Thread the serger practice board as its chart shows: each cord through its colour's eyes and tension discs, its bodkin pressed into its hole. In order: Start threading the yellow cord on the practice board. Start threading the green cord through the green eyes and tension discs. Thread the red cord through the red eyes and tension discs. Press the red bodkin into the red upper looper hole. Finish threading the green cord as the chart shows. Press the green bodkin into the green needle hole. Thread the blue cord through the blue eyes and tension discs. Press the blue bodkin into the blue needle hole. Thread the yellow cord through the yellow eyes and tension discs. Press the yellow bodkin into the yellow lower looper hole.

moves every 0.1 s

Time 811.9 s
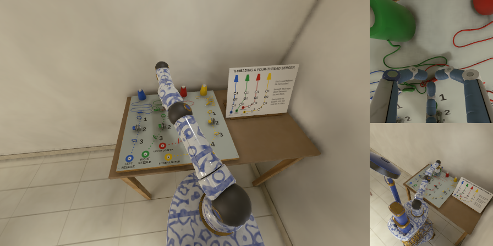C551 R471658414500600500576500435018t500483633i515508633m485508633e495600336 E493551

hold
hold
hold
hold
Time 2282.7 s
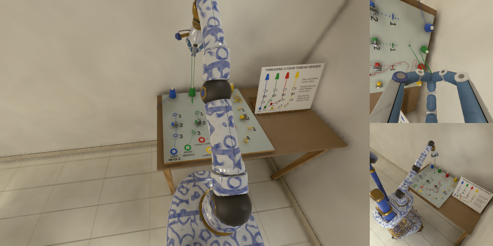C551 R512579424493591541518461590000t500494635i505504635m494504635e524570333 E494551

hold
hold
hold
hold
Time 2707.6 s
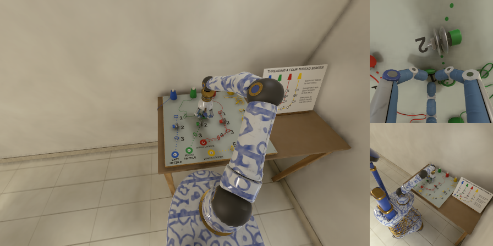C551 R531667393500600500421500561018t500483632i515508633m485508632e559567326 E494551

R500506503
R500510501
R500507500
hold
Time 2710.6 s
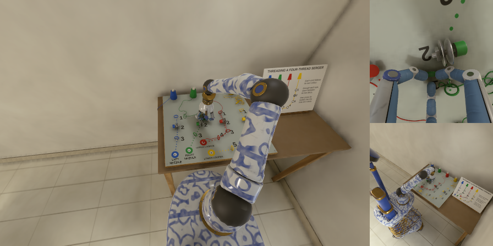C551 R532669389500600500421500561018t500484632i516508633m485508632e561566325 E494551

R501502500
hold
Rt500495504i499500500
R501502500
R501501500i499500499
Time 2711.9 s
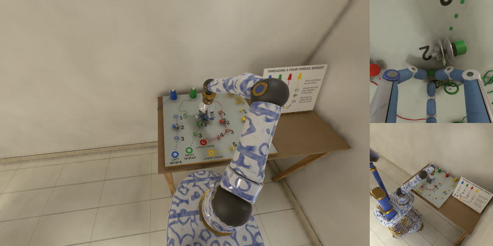C551 R532668389500600500421500561019t500482634i515508633m485508632e561566324 E494551

Rt500498502
Rt500498501
R501500500
Rt500499500
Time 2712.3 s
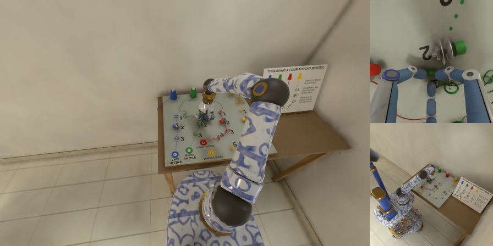C551 R533668389500600500421500561020t500481635i515508633m485508632e561566324 E494551

hold
R500500500t500500499
R500499500t500501499
Rt500502499
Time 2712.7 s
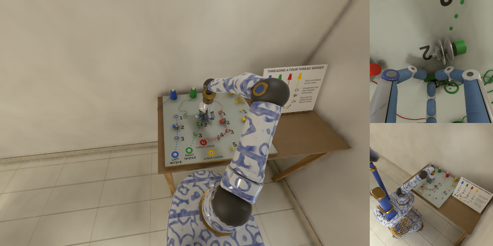C551 R533668389500600500421500561019t500481634i515508633m485508632e561566324 E494551

R500499500t500502499
R500499500
hold
R500499500
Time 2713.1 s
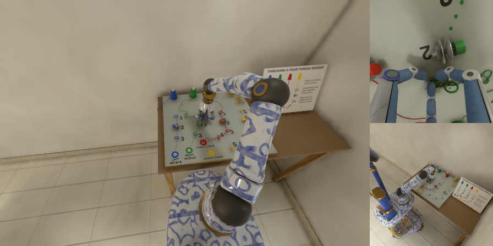C551 R533668389500600500421500561018t500483633i515508633m485508632e561565324 E494551

R500499500
hold
R500499500t500498500i502501500m498501500
R500496500
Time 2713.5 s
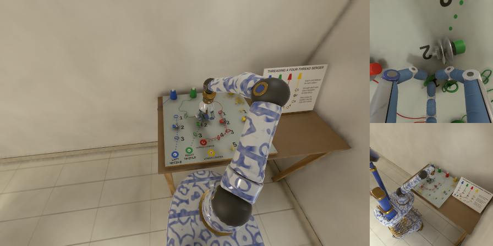C551 R533667389500600500421500561020t500482633i515509633m484509632e561565324 E494551

R500493500
R500493500
R500493500
R500492500
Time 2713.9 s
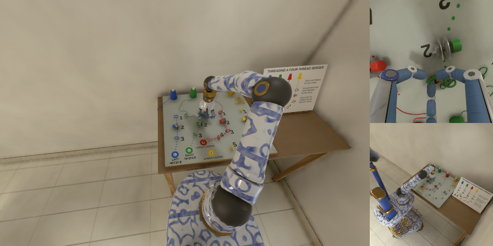C551 R533664389500600500421500561022t500481633i517509633m483509633e561564323 E494551

R499492500
hold
R500499500
hold
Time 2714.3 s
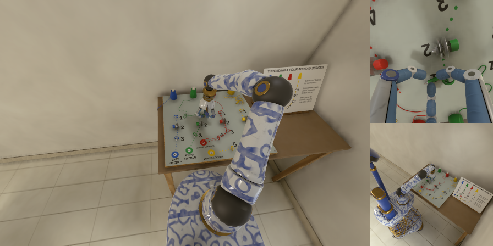C551 R533663389500600500421500561022t500481633i517509633m483509633e560563322 E494551

hold
hold
hold
hold
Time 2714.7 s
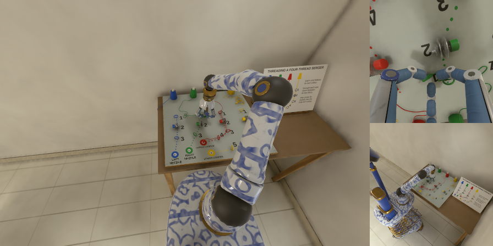C551 R533663389500600500421500561022t500481633i517509633m483509633e561563322 E494551

hold
hold
hold
hold
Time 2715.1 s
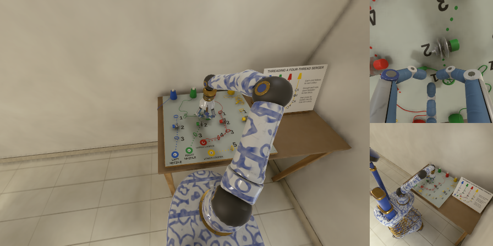C551 R533663389500600500421500561022t500481633i517509633m483509633e561563322 E494551

hold
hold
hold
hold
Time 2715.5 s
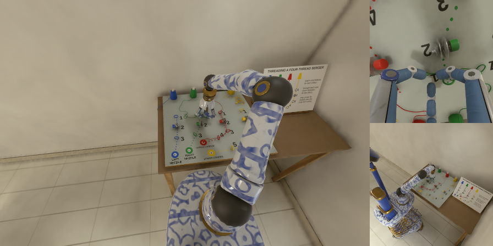C551 R533663389500600500421500561022t500481633i517509633m483509633e561563322 E494551

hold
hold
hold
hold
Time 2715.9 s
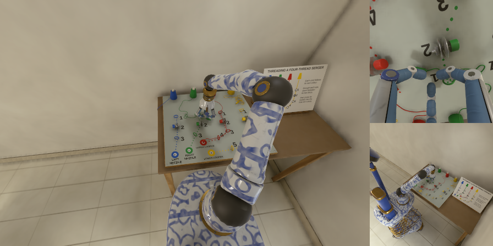C551 R533663389500600500421500561022t500481633i517509633m483509633e561563322 E494551

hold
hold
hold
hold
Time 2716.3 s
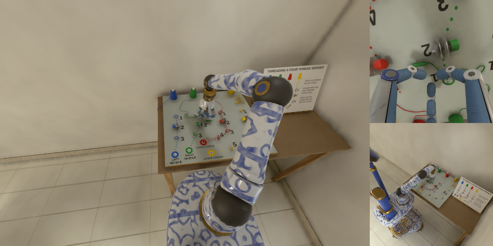C551 R533663389500600500421500561022t500481633i517509633m483509633e561563322 E494551

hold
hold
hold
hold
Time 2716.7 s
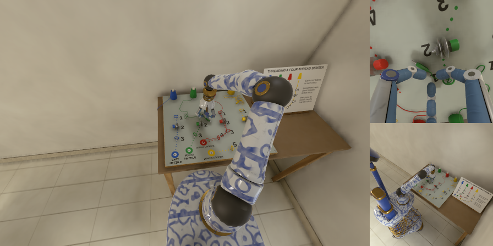C551 R533663389500600500421500561022t500481633i517509633m483509633e561563322 E494551

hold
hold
R500500499500501500500t500501500i499500500
R502502497500507500500t500502499i498499499m502499499
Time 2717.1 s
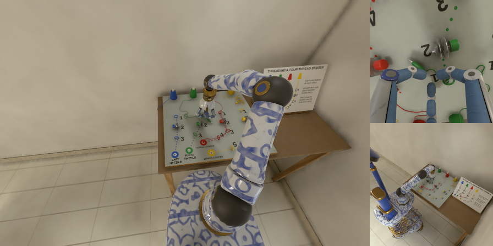C551 R533663389500600500422500562022t500481633i516509633m483509633e560563322 E494551

R503504495500514500500t500503498i496498498m503498498
R504504494500517500500t500501499i499499499m501500499
R504504494500517500500t500502499i497498498m502499499
R504505493500517501500i498499499
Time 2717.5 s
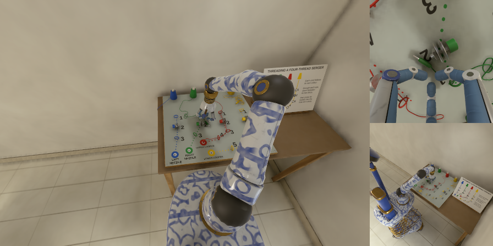C551 R534665386500600500440500580017t500484631i513508631m485508631e559561321 E494551

R504505494500517501500
R504505494499517500500t500499501i502501501m499500501
R504505494500516500500i502501502
R502508496500510500500
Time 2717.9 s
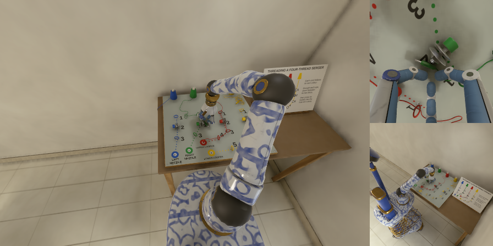C551 R536667384500600500461500592017t500483632i514508632m485508632e558559320 E494551

R501511498
R500508500
hold
hold
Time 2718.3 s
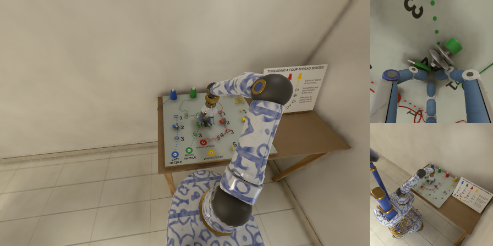C551 R536670383500600500462500592018t500483632i514508633m485508632e558561321 E494551

hold
hold
hold
R500499500
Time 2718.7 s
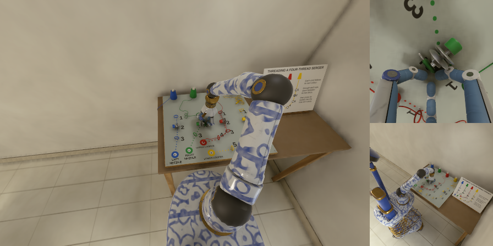C551 R536670383500600500462500592018t500483632i514508633m485508632e558560321 E494551

R500494500
R500489500500501500500e502497496
R500492498500507500500e501496496
R500498496500514500500
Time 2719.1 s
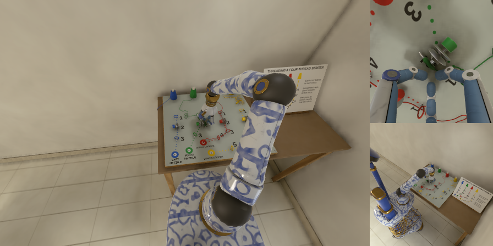C551 R536667383500600500469500595018t500483632i514508633m485508632e558559319 E494551

R499500495500517500500
R499499495500517500500
R499499496500517500500
R500500496499517500500
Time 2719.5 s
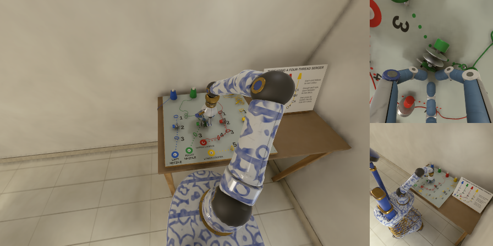C551 R536667381500600500495500600018t500483632i514508633m485508632e555557318 E494551

R500500495499517500500
R499500495500517500500
R499500495500517500500
R500500496500517500500
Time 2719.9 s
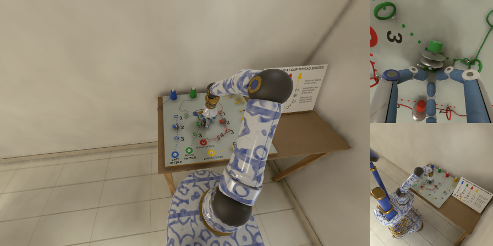C551 R535667379500600500521500598018t500483632i514508633m485508632e553555317 E494551

R499500495500517500500
R499500495500517500500
R499499496500517501500
R500499495500517501500
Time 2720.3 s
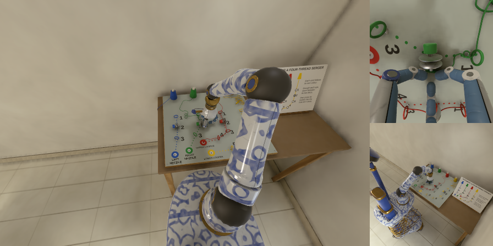C551 R535667377500600500546500589018t500483632i514508633m485508632e550553316 E494551

R500500495500516500500
R499501496500515500500e498499499
R499506498500510500500
R500510499
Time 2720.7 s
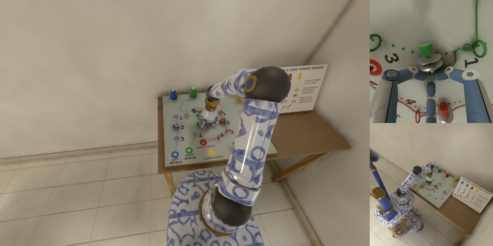C551 R535669376500600500561500579018t500483632i514508633m485508632e549552315 E494551

R500507499
hold
Ri502501502
hold
